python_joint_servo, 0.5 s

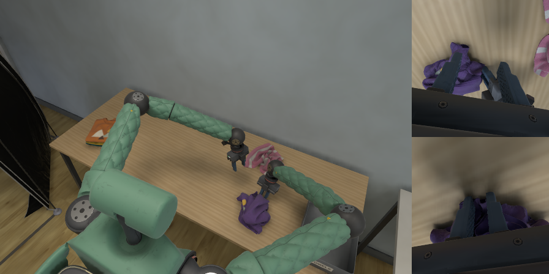R joints 91 37 -118 90 -70 73 57, 767 -198 15, -34 7 -94, -21 -98 0, 18. L joints 103 24 -114 98 103 -61 -46, 778 -33 176, 0 -17 -98, 91 -40 7, 51. Torso joints 698. Base. Camera -149 -352 1332, 62 35 -70, 50 -86 1
right.servo_j([1.597, 0.645, -2.052, 1.563, -1.221, 1.277, 0.998])
right.gripper.move(0.018)
left.servo_j([1.802, 0.426, -1.985, 1.717, 1.799, -1.063, -0.796])
left.gripper.move(0.051)
torso.move(0.698)
base.move(0.000, 0.000, 0.000)

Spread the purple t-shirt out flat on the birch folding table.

right.servo_j([1.595, 0.647, -2.049, 1.563, -1.219, 1.277, 0.993])
right.gripper.move(0.011)
